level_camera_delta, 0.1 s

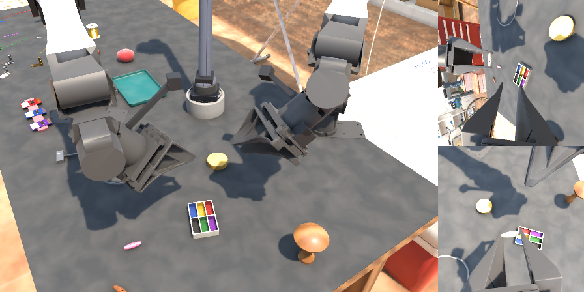R -60 448 505, 60 77 22, 55 -21 -81, 29. L 40 437 518, -73 65 -21, 64 76 14, 26. Camera 575, 0 65 76, 100 0 0

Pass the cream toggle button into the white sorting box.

R503500497480472502497 L540492499501504495499
